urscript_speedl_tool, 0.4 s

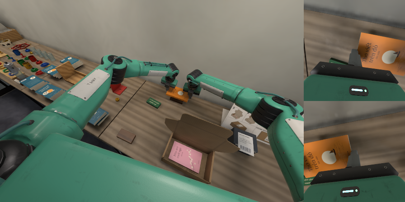R 288 620 551, 16 98 11, 88 -9 -47, 0. L 123 618 632, -1 98 20, 89 10 -45, 0. Base. Camera 710, 0 77 64, 100 0 0

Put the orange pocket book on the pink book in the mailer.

speedl(in_tool([0.006, 0.004, -0.040, 0.00, 0.00, 0.00]), a=5) # right
rq_move(254) # right
speedl(in_tool([0.009, -0.004, -0.039, 0.00, 0.00, 0.00]), a=5) # left
rq_move(255) # left
set_base([0.000, 0.000, 0.000])
